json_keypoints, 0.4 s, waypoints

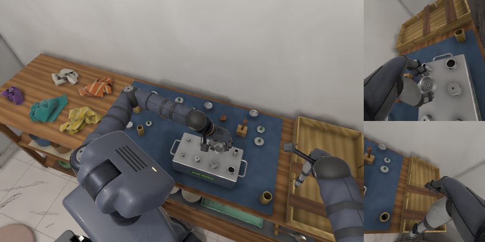R 509 -309 359, 0 0 -100, 100 0 0, 96, tips 15 -12 123, 21 106 124, 4 106 125, -13 107 122, -28 104 102. L 484 -14 197, 0 0 -100, -71 71 -1, 33, tips 15 -22 124, 24 -70 125, 6 -69 125, -10 -43 56, -22 -42 51. Base. Camera 33 -200 1029, 44 39 -81, 65 -76 -1
{"right": {"points": [509.0, -309.0, 479.5, 450.9, -308.8, 359.5, 566.9, -308.7, 359.4], "thumb": [14.9, -12.0, 123.1], "index": [21.1, 105.6, 124.2], "middle": [3.9, 106.3, 125.3], "ring": [-12.5, 106.7, 121.6], "little": [-28.1, 104.4, 102.2]}, "left": {"points": [483.0, -14.0, 317.2, 465.0, 4.3, 197.1, 502.2, -33.0, 197.3], "thumb": [15.3, -22.2, 124.5], "index": [23.6, -70.4, 125.4], "middle": [6.4, -69.4, 125.2], "ring": [-10.0, -43.2, 55.7], "little": [-21.8, -41.6, 51.2]}, "base": [0.0, 0.0, 0.000]}

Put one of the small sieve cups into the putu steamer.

{"right": {"points": [508.8, -308.7, 479.7, 450.8, -308.7, 359.7, 566.8, -308.6, 359.7]}, "left": {"points": [475.1, 107.4, 311.6, 461.5, 120.9, 191.6, 488.4, 93.9, 191.6], "thumb": [16.7, -36.6, 121.7], "index": [22.5, -62.6, 123.9], "middle": [6.3, -62.7, 123.1], "ring": [-10.3, -42.7, 55.8], "little": [-21.4, -41.5, 51.2]}}
